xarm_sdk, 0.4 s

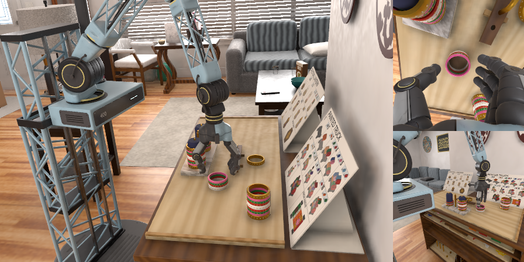R 602 -4 88, 0 0 -100, 88 47 0, 82, tips 0 -54 176, 30 51 178, 0 51 178, -30 51 178. Base. Camera 1045 -1046 723, -41 82 -40, 91 41 -7
arm.set_servo_cartesian([602.2, -4.2, 88.3, 179.9, 0.0, 118.1])
arm.set_gripper_position(456)
arm.move_thumb(0.0, -53.7, 175.7)
arm.move_index(30.3, 51.0, 177.9)
arm.move_middle(0.0, 51.3, 178.2)
arm.move_ring(-30.3, 50.9, 178.0)
base.move(0.0, 0.0, 0.0)

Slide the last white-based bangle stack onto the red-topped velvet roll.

arm.set_servo_cartesian([608.2, -7.9, 83.5, 179.5, 0.2, 118.1])
arm.set_gripper_position(454)
arm.move_thumb(0.0, -54.1, 175.6)
arm.move_index(30.3, 51.3, 177.9)
arm.move_middle(0.0, 51.4, 178.2)
arm.move_ring(-30.3, 50.8, 178.2)
